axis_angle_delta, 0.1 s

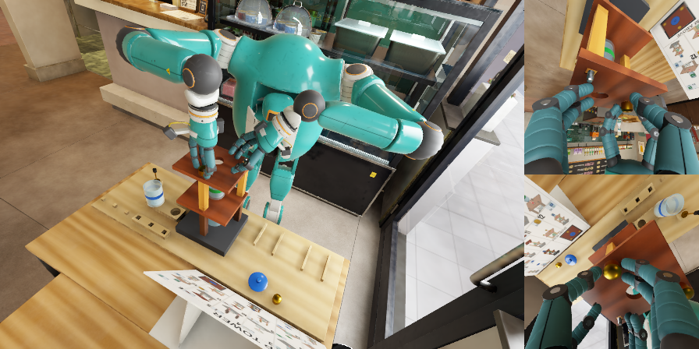R 495 -104 333, 0 0 -100, -72 -70 0, 27, tips 0 -23 146, 12 22 147, -12 22 147. L 433 -39 334, 20 -62 -76, 95 31 0, 51, tips 0 34 145, 12 -34 147, -12 -33 147. Base. Camera 923 95 751, -74 -9 -67, -25 96 15

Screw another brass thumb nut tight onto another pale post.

right position: 0.0 0.0 0.0; rotation: 0.03 -0.02 1.00 0.9; gripper: 2.7; thumb: 0.0 0.0 0.0; index: 0.0 -0.1 0.0; middle: 0.0 0.0 0.0
left position: 0.0 0.0 -0.3; rotation: 0.84 -0.53 0.08 0.4; gripper: 5.1; thumb: 0.0 0.0 0.0; index: 0.0 -0.2 0.0; middle: 0.0 0.0 0.0
base: 0.0 0.0 0.0
